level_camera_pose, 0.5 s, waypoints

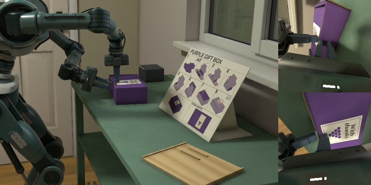R -97 490 1863, 4 100 -1, 98 -3 19, 0. L -138 515 1856, 92 34 18, -34 94 -6, 16. Base. Camera 581, 0 28 96, 100 -2 0
R476623716504600499598497519000 L466629714592534518466594494016 B500500500

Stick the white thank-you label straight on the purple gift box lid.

R479610711502600499598498519039 L460619725592534518466594494059
